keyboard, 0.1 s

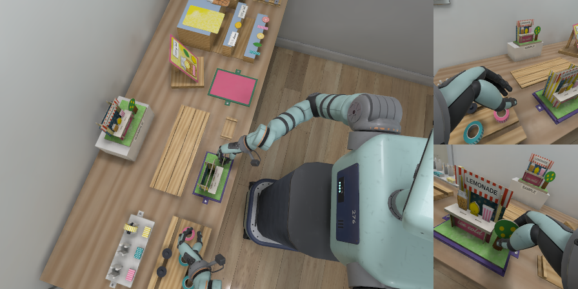R 29 935 207, -20 89 -41, -95 -8 31, 0, tips 13 33 105, 17 45 106, 4 45 106. L -70 846 -48, 20 77 61, 95 0 -30, 15, tips 13 -26 105, 18 -53 106, 3 -53 106. Base. Camera 1809, 0 96 28, 100 0 0

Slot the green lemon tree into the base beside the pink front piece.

L> x1
